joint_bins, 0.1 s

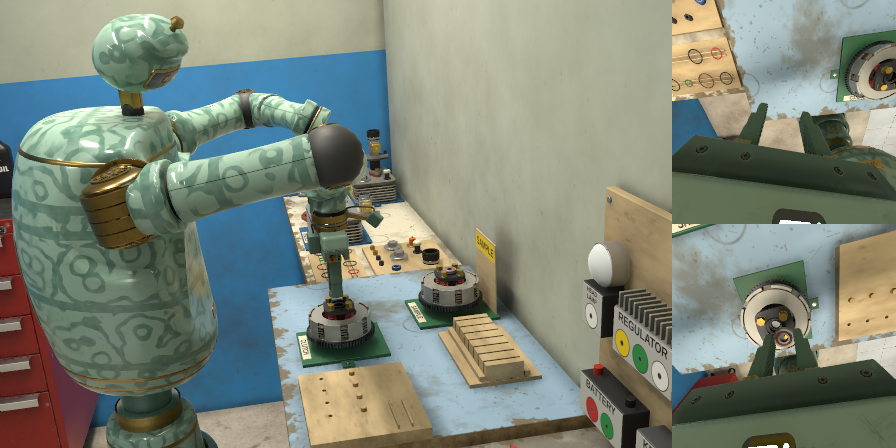R joints 108 12 -113 107 119 -81 114, 385 -13 972, 0 -1 -100, 1 -100 1, 26. L joints 102 55 -93 125 129 -109 85, 388 222 1045, 0 0 -100, -34 -94 0, 45. Torso joints 355. Base. Camera 242 -1300 1519, 11 94 -31, 99 -14 -7

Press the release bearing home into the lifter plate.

126 126 128 125 127 129 128 41 128 128 128 128 128 128 128 105 128 128 128 128
